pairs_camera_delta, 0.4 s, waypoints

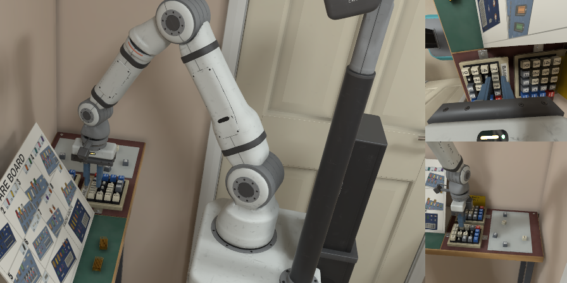R -329 110 1555, -14 85 51, -99 -15 -2, 21. Base. Camera 977, 13 -85 -51

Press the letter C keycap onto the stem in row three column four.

position x=-42 y=-43 z=+47 rotation rx=-4.3 ry=+24.4 rz=+14.3 grip=+3 | base forward=+0 left=+0 turn_left=+0.0
